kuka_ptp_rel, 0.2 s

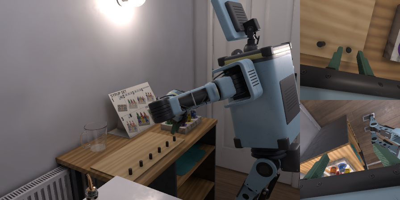R joints 145 93 -119 125 -72 93 129, 312 -394 1096, 2 25 -97, -100 8 0, 110. L joints 81 58 -89 136 49 -85 -92, 366 229 932, 33 3 -94, 13 -99 1, 36. Torso joints 493. Base. Camera -428 1278 1470, 66 -71 -26, -74 -67 -5

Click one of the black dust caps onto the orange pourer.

R: PTP_REL {A1 0.02, A2 0.02, A3 0.02, A4 0.05, A5 0.01, A6 0.02, A7 0.04}
L: PTP_REL {A1 -1.84, A2 -0.19, A3 -1.07, A4 -1.47, A5 -2.55, A6 1.73, A7 -0.19}
